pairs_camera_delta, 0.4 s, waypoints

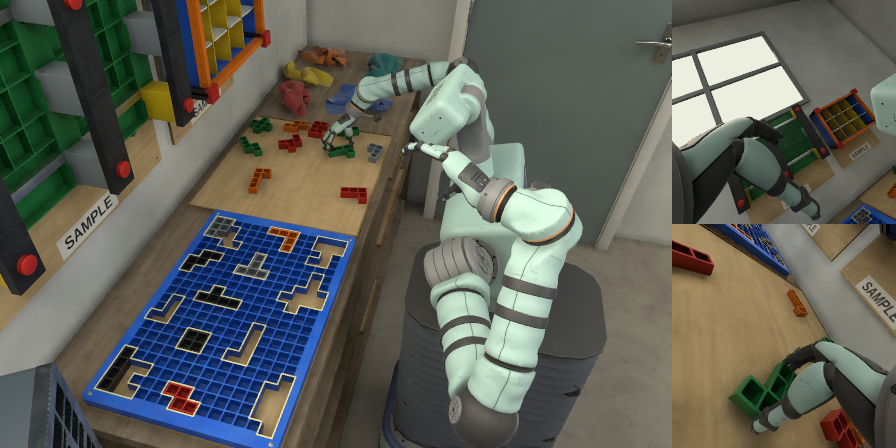R 12 -244 1708, -2 76 64, -93 22 -29, 72, tips 13 -4 105, 18 81 106, 4 81 105. L 145 -80 835, -51 2 86, 57 75 32, 81, tips 13 10 103, 18 -89 104, 3 -90 105. Base. Camera 954, 2 -76 -65

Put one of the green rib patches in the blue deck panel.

R: position x=+1 y=-20 z=-20 grip=-14 thumb thumb_x=+0 thumb_y=+15 thumb_z=+1 index index_x=+0 index_y=-11 index_z=+1 middle middle_x=+0 middle_y=-7 middle_z=+0 | L: position x=+0 y=+0 z=+0 | base forward=+0 left=+0 turn_left=+0.0
